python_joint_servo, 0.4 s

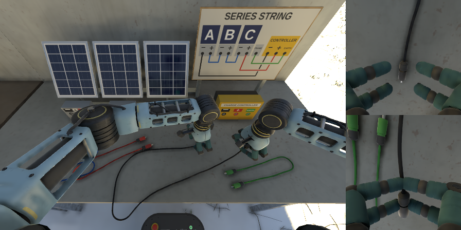R joints 56 75 -71 125 75 -83 22, 376 -285 942, 0 0 -100, 89 46 0, 0, tips 19 -4 106, 19 5 106, -19 12 108, -19 -12 107. L joints 72 -4 -90 75 72 -86 -84, 416 -104 920, 0 0 -100, 96 30 0, 30, tips 18 23 109, 19 -23 109, -19 -23 109, -19 23 109. Torso joints 766. Base. Head 0 51. Camera 130 -3 1461, 63 0 -78, 0 -100 0
right.servo_j([0.979, 1.301, -1.246, 2.175, 1.300, -1.457, 0.381])
right.gripper.move(0.000)
right.move_thumb(0.019, -0.004, 0.106)
right.move_index(0.019, 0.005, 0.106)
right.move_middle(-0.019, 0.012, 0.108)
right.move_ring(-0.019, -0.012, 0.107)
left.servo_j([1.249, -0.065, -1.567, 1.302, 1.249, -1.508, -1.465])
left.gripper.move(0.030)
left.move_thumb(0.018, 0.023, 0.109)
left.move_index(0.019, -0.023, 0.109)
left.move_middle(-0.019, -0.023, 0.109)
left.move_ring(-0.019, 0.023, 0.109)
torso.move(0.766)
base.move(0.000, 0.000, 0.000)
head.move(0.001, 0.885)

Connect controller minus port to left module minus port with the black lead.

right.servo_j([0.977, 1.314, -1.244, 2.176, 1.305, -1.449, 0.364])
right.move_thumb(0.019, 0.011, 0.091)
right.move_index(0.019, -0.016, 0.082)
right.move_middle(-0.019, -0.012, 0.081)
right.move_ring(-0.019, 0.011, 0.081)
left.servo_j([1.245, -0.077, -1.568, 1.285, 1.249, -1.505, -1.469])
left.move_thumb(0.018, 0.024, 0.109)
